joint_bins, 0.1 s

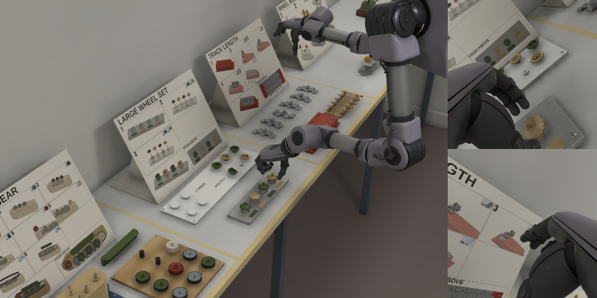R joints 41 -13 46 -32 -33 25, 760 -148 239, 34 -5 -94, 94 -6 34, 96, tips 15 -12 123, 26 105 124, 5 106 125, -16 106 122, -40 102 103. L joints -24 2 102 -13 -39 22, 347 308 50, 7 1 -100, -97 -23 -7, 41, tips 15 -19 124, 23 -75 125, 5 -75 125, -11 -40 66, -27 -37 59. Torso joints 619. Base. Camera -899 1566 1274, 64 -54 -54, -64 -77 1

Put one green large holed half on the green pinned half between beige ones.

128 128 128 128 128 128 255 128 128 128 128 128 128 128 128 128 128 128 128 128 128 128 128 128 132 129 124 127 110 128 128 128 128 128 128 128 128 128 128 128 128 128 128 128 128 128 128 128
